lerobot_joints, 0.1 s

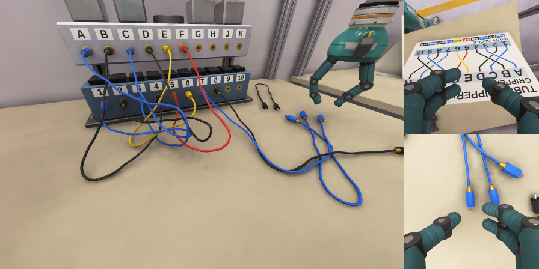R joints 89 94 -98 100 101 -67 -17, 412 -457 60, -1 0 -100, 78 62 -1, 27, tips 0 -23 146, 12 22 147, -12 21 147. L joints 88 117 -46 109 122 -115 -83, 264 453 362, -1 1 -100, 30 95 1, 27, tips 0 22 146, 12 -21 147, -12 -21 147. Torso joints 479. Base. Head -20 35. Camera 191 -30 199, 77 -28 -58, -34 -94 0
{"right_j1.pos": 89.5, "right_j2.pos": 93.8, "right_j3.pos": -98.1, "right_j4.pos": 100.4, "right_j5.pos": 101.3, "right_j6.pos": -67.0, "right_j7.pos": -16.6, "right_grip.pos": 21, "right_thumb_x.pos": 0.0, "right_thumb_y.pos": -22.6, "right_thumb_z.pos": 145.5, "right_index_x.pos": 11.5, "right_index_y.pos": 21.7, "right_index_z.pos": 146.7, "right_middle_x.pos": -11.5, "right_middle_y.pos": 21.3, "right_middle_z.pos": 146.8, "left_j1.pos": 87.8, "left_j2.pos": 117.5, "left_j3.pos": -46.0, "left_j4.pos": 109.2, "left_j5.pos": 121.6, "left_j6.pos": -115.3, "left_j7.pos": -83.4, "left_grip.pos": 21, "left_thumb_x.pos": 0.0, "left_thumb_y.pos": 22.3, "left_thumb_z.pos": 145.7, "left_index_x.pos": 11.5, "left_index_y.pos": -21.2, "left_index_z.pos": 146.6, "left_middle_x.pos": -11.5, "left_middle_y.pos": -21.4, "left_middle_z.pos": 146.5, "t1.pos": 478.7, "forward.pos": 0.0, "left.pos": 0.0, "turn_left.pos": 0.0, "pan.pos": -20.1, "tilt.pos": 35.4}

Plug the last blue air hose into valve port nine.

{"right_j1.pos": 89.3, "right_j2.pos": 93.8, "right_j3.pos": -98.1, "right_j4.pos": 100.6, "right_j5.pos": 101.0, "right_j6.pos": -66.6, "right_j7.pos": -16.3, "right_grip.pos": 21, "right_thumb_x.pos": 0.0, "right_thumb_y.pos": -22.9, "right_thumb_z.pos": 145.3, "right_index_x.pos": 11.5, "right_index_y.pos": 21.6, "right_index_z.pos": 146.7, "right_middle_x.pos": -11.5, "right_middle_y.pos": 21.2, "right_middle_z.pos": 146.9, "left_j1.pos": 87.8, "left_j2.pos": 117.5, "left_j3.pos": -46.1, "left_j4.pos": 109.2, "left_j5.pos": 121.6, "left_j6.pos": -115.3, "left_j7.pos": -83.4, "left_grip.pos": 21, "left_thumb_x.pos": 0.0, "left_thumb_y.pos": 21.6, "left_thumb_z.pos": 145.6, "left_index_x.pos": 11.5, "left_index_y.pos": -20.6, "left_index_z.pos": 146.5, "left_middle_x.pos": -11.5, "left_middle_y.pos": -21.5, "left_middle_z.pos": 146.5, "t1.pos": 478.7, "forward.pos": 0.0, "left.pos": 0.0, "turn_left.pos": 0.0, "pan.pos": -20.1, "tilt.pos": 35.4}
